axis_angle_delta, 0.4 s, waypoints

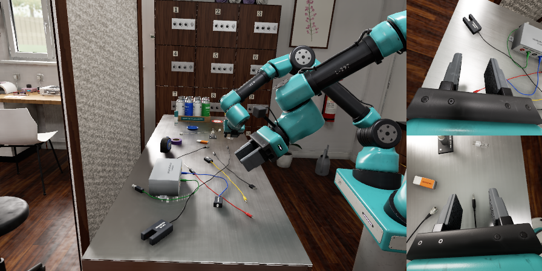R 659 -301 85, 14 -75 -65, -98 -20 1, 46. L 609 346 208, 77 25 -59, 33 -94 2, 40. Camera 639 1025 479, 11 -95 -30, -99 -13 4

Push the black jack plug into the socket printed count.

right position: 0.8 0.2 -2.2; rotation: -0.39 -0.27 -0.88 4.4
left position: 0.0 0.0 0.0
